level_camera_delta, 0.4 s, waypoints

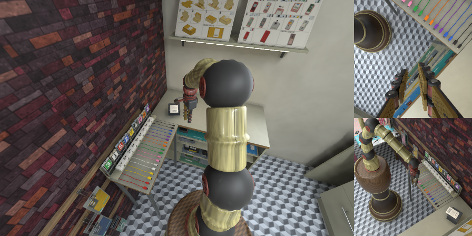R 75 646 624, 1 100 0, -37 0 93, 22. Base. Camera 991, 0 72 70, 100 0 0

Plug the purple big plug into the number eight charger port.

R406508547501551501500 B500500500
